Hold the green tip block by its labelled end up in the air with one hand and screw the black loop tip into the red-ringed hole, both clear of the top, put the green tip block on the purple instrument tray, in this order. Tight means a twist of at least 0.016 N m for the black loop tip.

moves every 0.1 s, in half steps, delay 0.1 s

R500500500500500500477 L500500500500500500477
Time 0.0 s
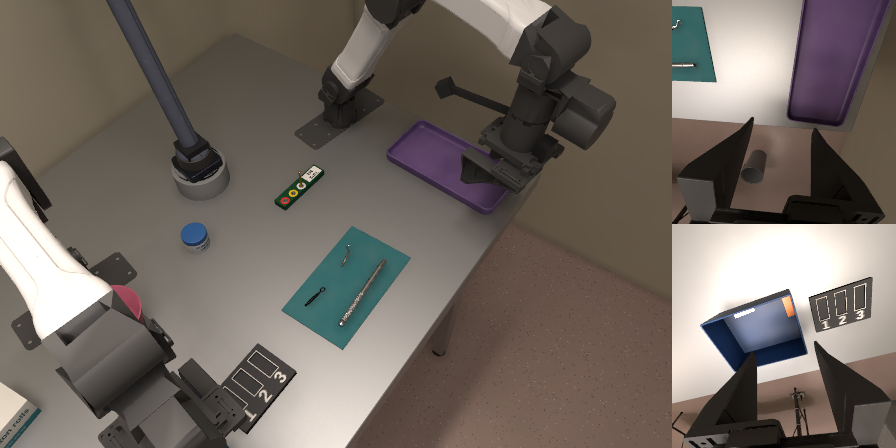C553 R442671306498600502573500569075 L551673407499600501573500569075

R502500510500496500500 L496500499500496500500
R508502525502490501500 L490498500500490500500
R512504551502480501500 L480496499498480499500
R520504579502466501500 L468492497496468499500
R526502604502454501500 L458488494494458498500
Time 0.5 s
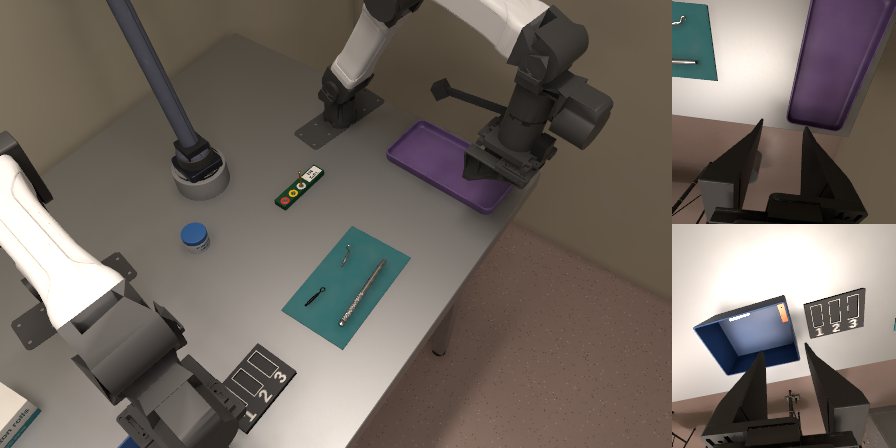C553 R444672312497600503567499574052 L549672407499600500567501574052

R529504622500446500500 L451486491494450498500
R528504632500440497500 L446486490494446498500
R528504639498436493500 L445488491493444499500
R528504639499432489500 L445488491493442499500
R529504641498432483500 L447490492493442499500
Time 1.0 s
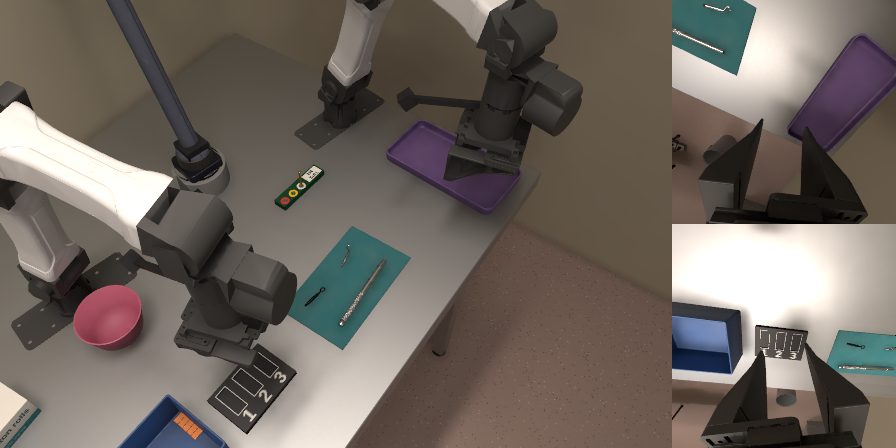C553 R451673338498600502530499595052 L538670405501600496535503594052

R532502640499432479500 L450490492493442499500
R534502642501432477500 L451492496492444501500
R536502641502432476500 L454492499490444500500
R537504644504434473500 L456494500492446501500
R535506643506436474500 L460496501493448499500
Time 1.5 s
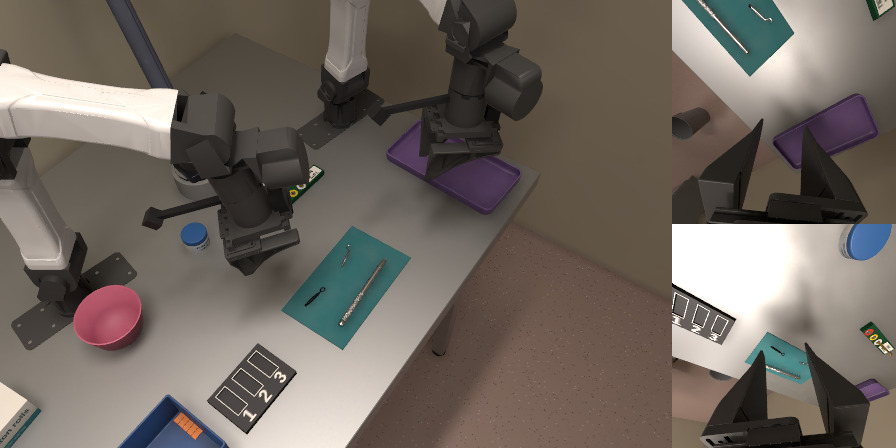C553 R459674368513599505479498598052 L528668405504600492493509599052

R532510643509440474500 L466500503493448499500
R529516641511442478500 L471502507493450499500
R526528638511444480500 L474504510492450501500
R521536631511450483500 L478506508492454501500
R518538623510454485500 L481508508493456499500
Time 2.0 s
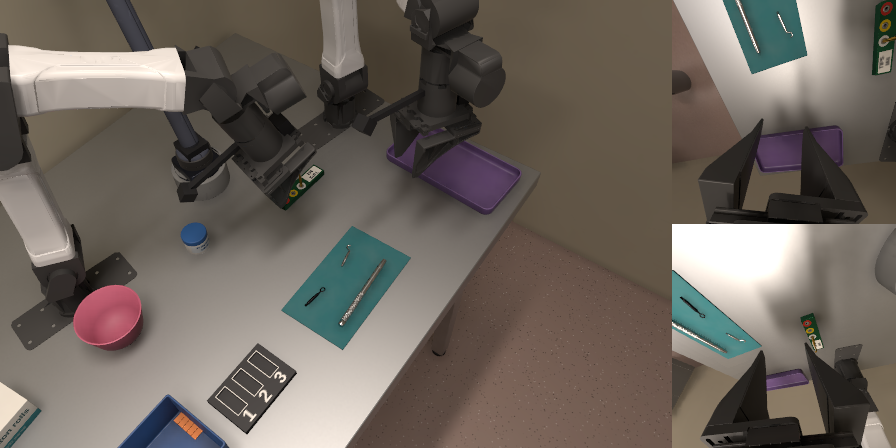C553 R466677399526594521440499580052 L521668406507599488456514589052

R510532604509462489500 L486506507494464501500
R506528580506472492500 L489506507494474501500
R503518549504482495500 L493504505497484500500
R504508527 L497502503498492499500
R503502513
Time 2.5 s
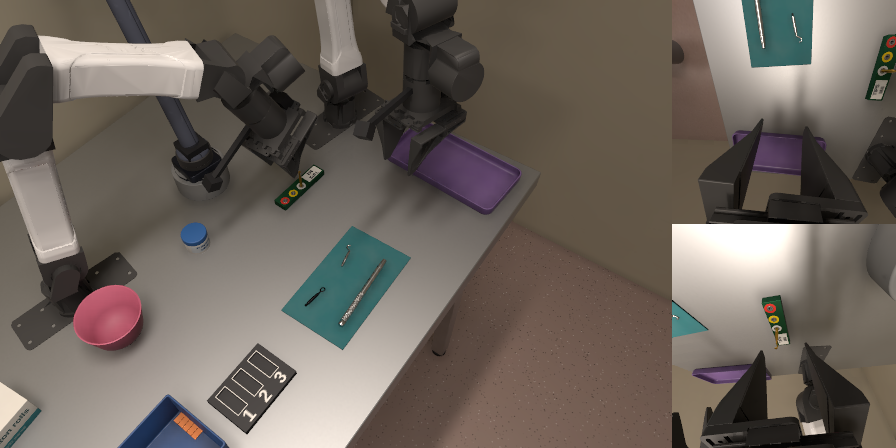C553 R468683416527591532423500564052 L518669407509599487438516577052

hold
hold
R504514495502500501500
R503528484502502504500
R499544476504504508500
R497554472504506508500
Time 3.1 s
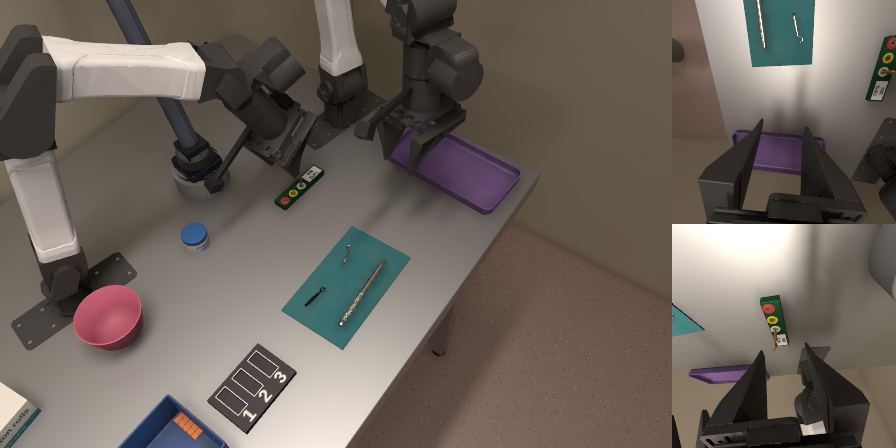C553 R468684416526591532423499564052 L518669407509599487438516576052

R498556477502504507500
R496554486502502504500
R498546493
R498538496
R500530497
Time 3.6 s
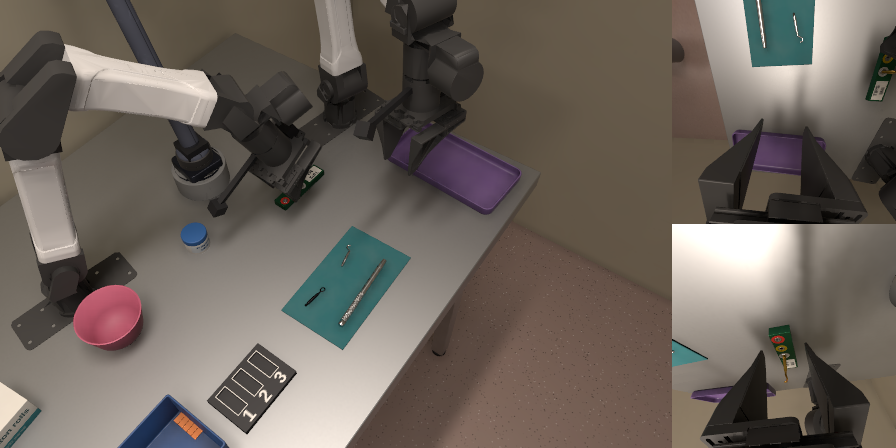C553 R468695412523591533425495566052 L518669407509599487438516576052

R500524497
hold
hold
hold
R500506500500500503460
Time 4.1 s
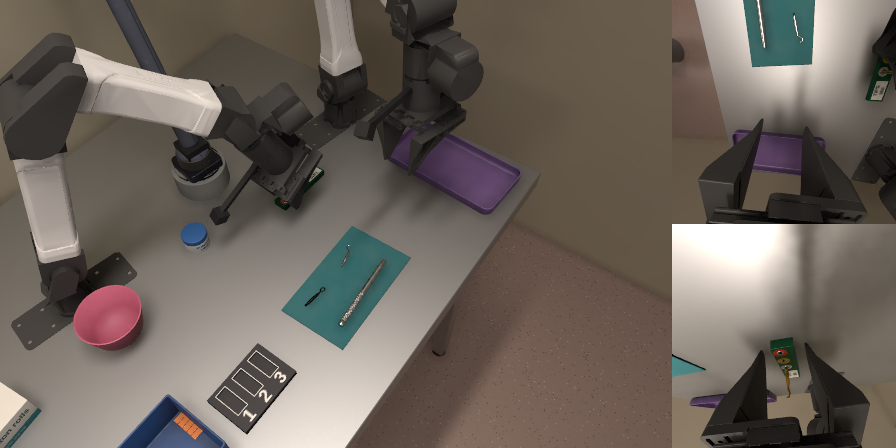C553 R468698411524591533426495567052 L518669407509599487438516576052

R500506500500500503460
R501506498499500502461
hold
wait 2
R505488497498502499500
R511474496498506499500
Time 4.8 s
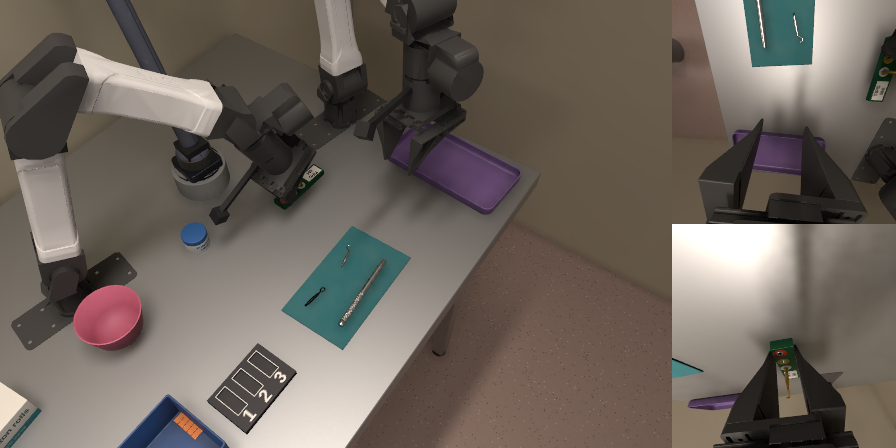C553 R467699412523591534426494567025 L518669407509599487438516576052

R519468492497516497500
R529470493498526496500
R538476492498534496500
R543482492499536494500
R546494491499538494500
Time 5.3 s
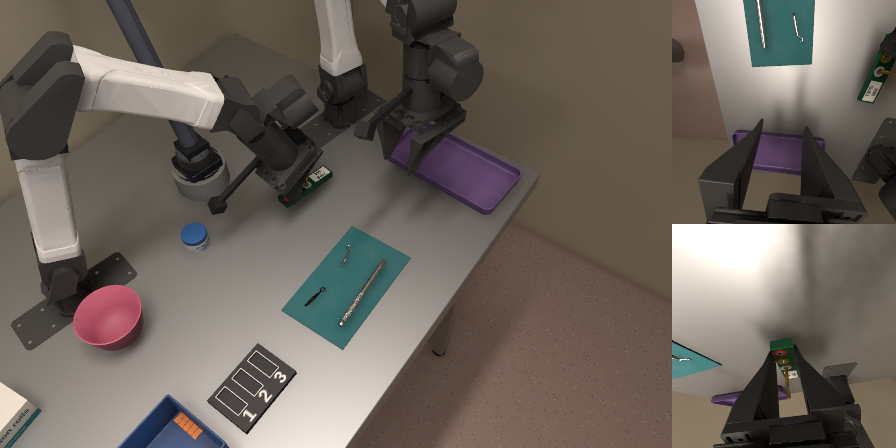C553 R471695410527592527437496577025 L518669407509599487438516576052

R543504492499536494500
R534514494498530496500
R522520495500522497500
R517518498
R514514501
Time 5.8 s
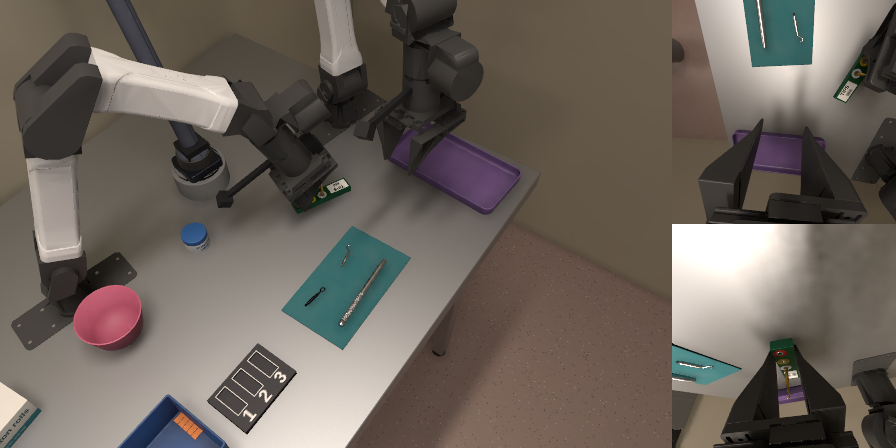C553 R476698408532593519455497589025 L518669407509599487438516576052

R510512500
R507512498
R503512497
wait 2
R501510496499502502524
hold
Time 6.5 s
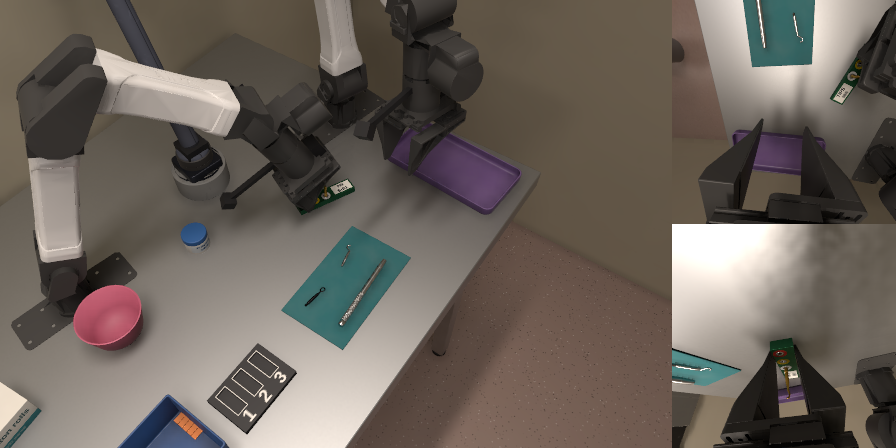C553 R477699408534592520456497590025 L518669407509599487438516576052

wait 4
R497506500
R494496501
R491480498500498500500 L499502502500498500500
R486456489500496500500 L498502506502496501500
R482430478500488497500 L494506513505494504500
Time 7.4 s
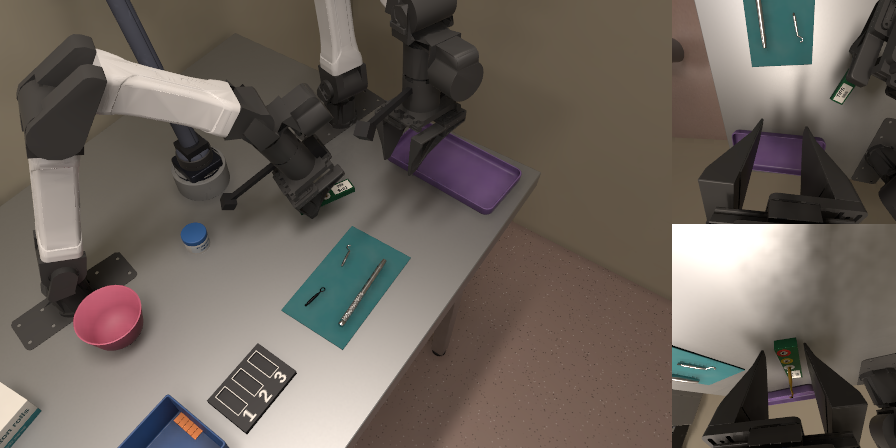C553 R477698407534592518457498590049 L518669407509599487437516576052

R481416461497480495500 L488512524509490508500
R484418435493470496500 L476522535514490514500
R488430407489464501500 L462530544513492521500
R497450387486462507500 L442538545511502525500
R509470375486466514500 L424544541505512522500
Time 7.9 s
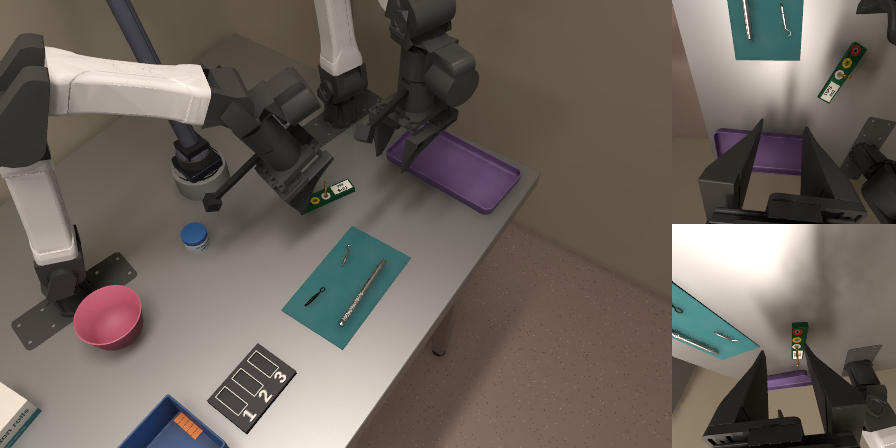C553 R474685399533592520445502583049 L516672411504600493433508574052

R522486378486474517500 L420548540502524517500
R535506389489482520500 L420546540498532509500
R537520408492488519500 L433540538496532502500
R532526433493494518500 L449532533495528496500
R522522458 L470522524498520496500
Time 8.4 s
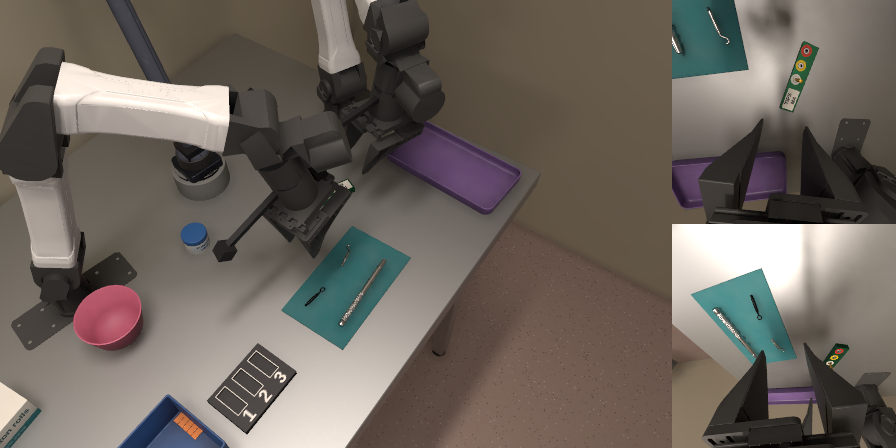C553 R478681374519597515429503570049 L500681420491600496443498582052

R513512477498498506500
R505506491
L499502502
hold
hold
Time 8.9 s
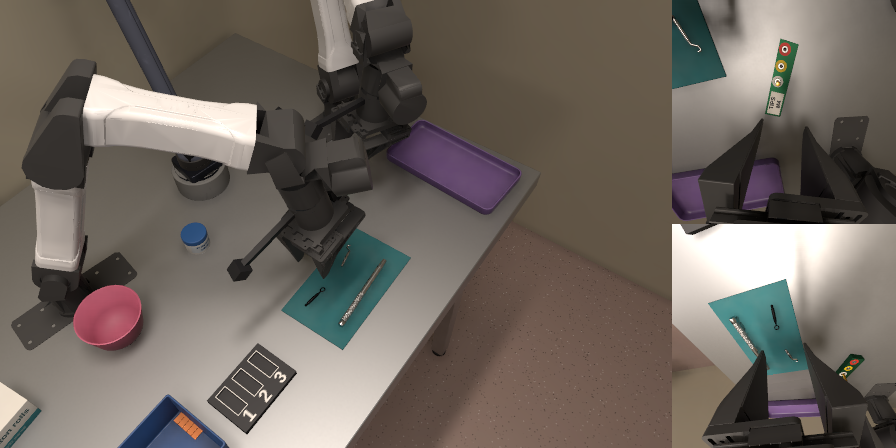C553 R481684367512598513427500568049 L495684424492600497451499587052

hold
R499516492502504504474 L499514494498504496500
R498532483504506508500 L502528488499506494500
R496544476505508509500 L503540484501506493500
R495552475504508511500 L504546483502506491500
R494552479 L503548487501506493500
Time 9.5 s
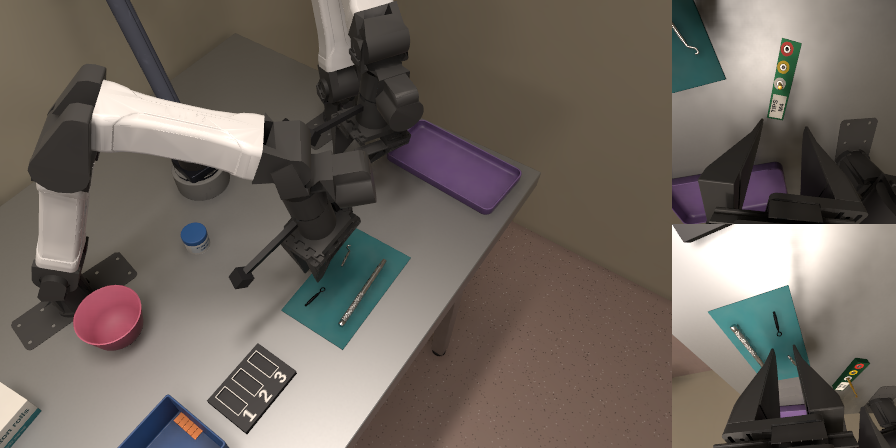C553 R481687365510599514428498570023 L495687423494600496453500588052

R496550486501504506500 L502546491499504494500
R498544493 L501540496
R500538497 L500534500
R498532499 L502526501
R498524499 L500520503
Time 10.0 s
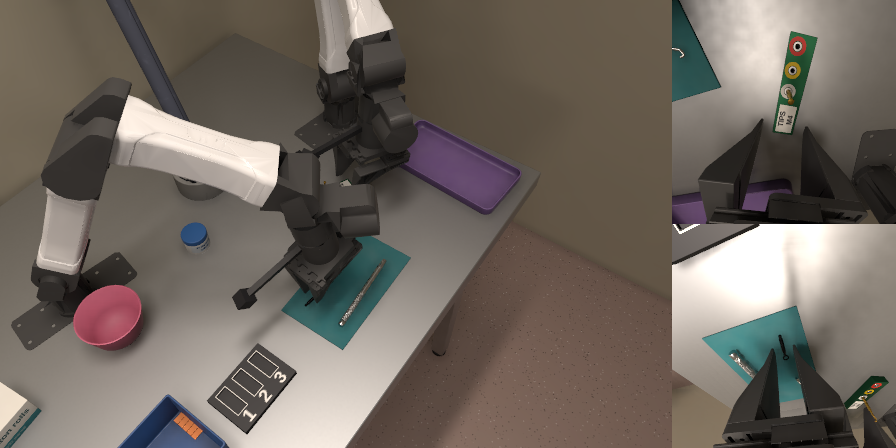C553 R481697362507599514431494572023 L496697420498600496456503590052

L499512502
hold
R497518497
hold
hold
R498516499503502503476 L500506503503500500460
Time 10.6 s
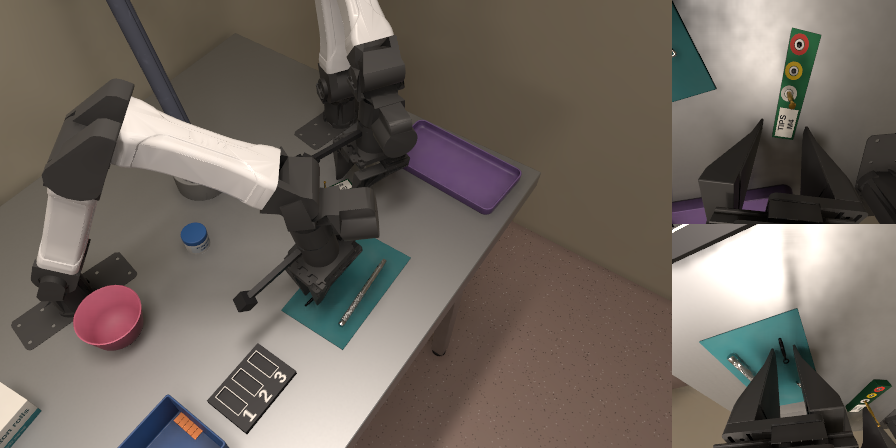C553 R481698362507599514431495572023 L496699420498600496456503590052

R500514497 L500506503503500500460
R501512496 L500506503503500500460
R498514496499500502500 L498504506503500500474
hold
R498514496
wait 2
R498504496 L498494509
R500490497 L498482509
